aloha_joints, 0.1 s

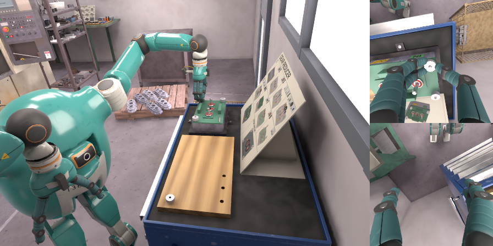R joints 110 68 -55 122 114 -103 -6, 367 -149 1074, 0 0 -100, 0 100 0, 126, tips 0 -75 146, 12 74 147, -12 74 147. L joints 101 136 -80 111 -69 92 103, 265 555 1039, 0 0 -100, -24 97 0, 15, tips 0 16 145, 12 -16 146, -12 -16 146. Torso joints 435. Base. Camera 842 -281 1534, -54 66 -52, 80 59 -8
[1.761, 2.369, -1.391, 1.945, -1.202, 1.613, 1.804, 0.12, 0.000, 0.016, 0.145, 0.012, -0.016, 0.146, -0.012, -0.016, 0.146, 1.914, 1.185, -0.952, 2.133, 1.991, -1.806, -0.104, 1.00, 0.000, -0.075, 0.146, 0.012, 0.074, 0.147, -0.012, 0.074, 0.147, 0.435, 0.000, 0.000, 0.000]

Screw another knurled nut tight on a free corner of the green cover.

[1.808, 2.361, -1.417, 1.944, -1.217, 1.636, 1.356, 0.00, 0.000, -0.001, 0.138, 0.012, -0.004, 0.142, -0.012, -0.002, 0.141, 1.912, 1.185, -0.952, 2.134, 1.990, -1.805, -0.106, 1.00, 0.000, -0.075, 0.146, 0.012, 0.074, 0.147, -0.012, 0.074, 0.147, 0.436, 0.000, 0.000, 0.000]
